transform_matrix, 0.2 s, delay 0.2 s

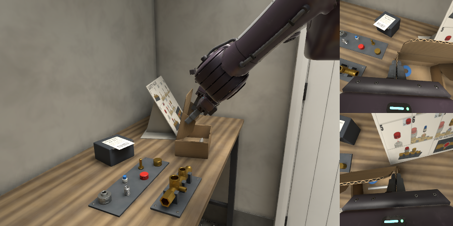R 561 -279 1000, 45 11 -89, 23 -97 0, 2. L 504 -96 998, 66 20 -72, 31 -95 1, 2. Base. Camera 142 680 1276, 48 -83 -28, -87 -49 -2
right matrix: 0.865 0.230 0.447 0.561 0.203 -0.973 0.110 -0.279 0.460 -0.004 -0.888 1.000; gripper: 0.002
left matrix: 0.686 0.305 0.661 0.504 0.227 -0.952 0.204 -0.096 0.691 0.011 -0.723 0.998; gripper: 0.002
base: 0.000 0.000 0.000

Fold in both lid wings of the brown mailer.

right matrix: 0.702 0.272 0.658 0.540 0.182 -0.962 0.204 -0.274 0.689 -0.024 -0.725 0.979; gripper: 0.000
left matrix: 0.463 0.326 0.824 0.483 0.177 -0.945 0.275 -0.093 0.868 0.018 -0.496 0.975; gripper: 0.000
